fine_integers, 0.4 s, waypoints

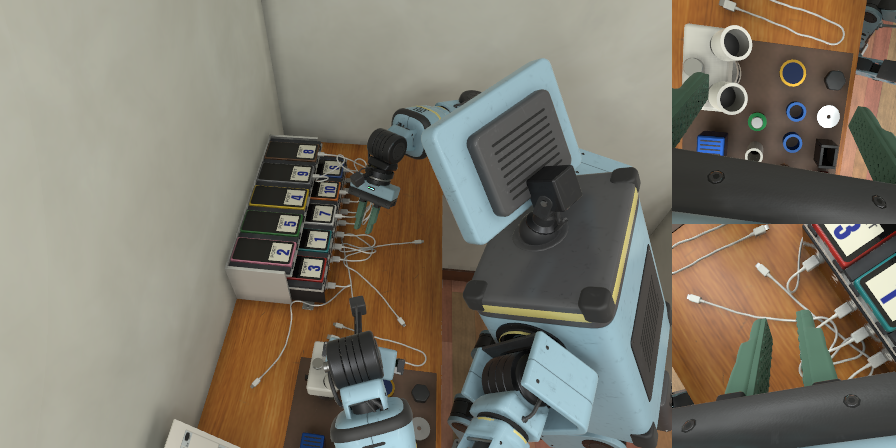R 506 0 191, 2 55 -83, 100 -3 0, 21. L 335 335 278, 10 -40 -91, -97 -25 0, 110. Base. Camera 181 655 1125, 33 -53 -78, -88 -47 -5
50638,47,19095,-19249,-18633,-5800,2079,33527,33537,27763,22501,-17429,4829,10962,0,0,0

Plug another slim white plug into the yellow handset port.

43269,5026,15458,-13965,-22388,-4024,2079,33507,33574,27850,22500,-17432,4846,10962,-10,-3,1
